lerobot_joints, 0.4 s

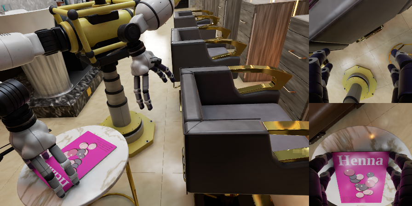R joints 108 75 -109 106 -87 85 19, 617 -634 82, 0 0 -100, -98 -20 0, 192, tips 29 -108 234, 29 110 234, -29 109 234, -29 -109 234. L joints 119 1 -110 102 -77 82 16, 578 -33 153, 19 24 -95, 21 -96 -20, 202, tips 29 117 234, 29 -117 234, -29 -117 235, -29 117 235. Torso joints 345. Camera 1274 -616 662, -66 52 -54, 67 74 -10
{"right_j1.pos": 108.5, "right_j2.pos": 75.3, "right_j3.pos": -108.9, "right_j4.pos": 106.4, "right_j5.pos": -87.3, "right_j6.pos": 85.1, "right_j7.pos": 18.8, "right_grip.pos": 95, "right_thumb_x.pos": 29.5, "right_thumb_y.pos": -107.9, "right_thumb_z.pos": 234.2, "right_index_x.pos": 29.5, "right_index_y.pos": 109.5, "right_index_z.pos": 234.0, "right_middle_x.pos": -29.5, "right_middle_y.pos": 109.5, "right_middle_z.pos": 234.1, "right_ring_x.pos": -29.5, "right_ring_y.pos": -109.3, "right_ring_z.pos": 234.0, "left_j1.pos": 119.3, "left_j2.pos": 0.8, "left_j3.pos": -109.7, "left_j4.pos": 102.4, "left_j5.pos": -77.0, "left_j6.pos": 82.1, "left_j7.pos": 16.2, "left_grip.pos": 100, "left_thumb_x.pos": 29.5, "left_thumb_y.pos": 116.9, "left_thumb_z.pos": 234.4, "left_index_x.pos": 29.5, "left_index_y.pos": -116.9, "left_index_z.pos": 234.3, "left_middle_x.pos": -29.5, "left_middle_y.pos": -117.3, "left_middle_z.pos": 234.7, "left_ring_x.pos": -29.5, "left_ring_y.pos": 116.7, "left_ring_z.pos": 234.8, "t1.pos": 344.8}

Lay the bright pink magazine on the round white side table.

{"right_j1.pos": 108.6, "right_j2.pos": 75.4, "right_j3.pos": -108.8, "right_j4.pos": 106.4, "right_j5.pos": -87.3, "right_j6.pos": 85.3, "right_j7.pos": 18.8, "right_grip.pos": 100, "right_thumb_x.pos": 29.5, "right_thumb_y.pos": -115.4, "right_thumb_z.pos": 234.9, "right_index_x.pos": 29.5, "right_index_y.pos": 116.4, "right_index_z.pos": 234.7, "right_middle_x.pos": -29.5, "right_middle_y.pos": 116.3, "right_middle_z.pos": 234.7, "right_ring_x.pos": -29.5, "right_ring_y.pos": -115.1, "right_ring_z.pos": 234.6, "left_j1.pos": 119.5, "left_j2.pos": 1.4, "left_j3.pos": -109.8, "left_j4.pos": 103.2, "left_j5.pos": -77.2, "left_j6.pos": 82.0, "left_j7.pos": 16.2, "left_grip.pos": 100, "left_thumb_x.pos": 29.5, "left_thumb_y.pos": 117.2, "left_thumb_z.pos": 234.3, "left_index_x.pos": 29.5, "left_index_y.pos": -117.3, "left_index_z.pos": 234.3, "left_middle_x.pos": -29.5, "left_middle_y.pos": -116.7, "left_middle_z.pos": 233.9, "left_ring_x.pos": -29.5, "left_ring_y.pos": 116.5, "left_ring_z.pos": 234.1, "t1.pos": 344.8}
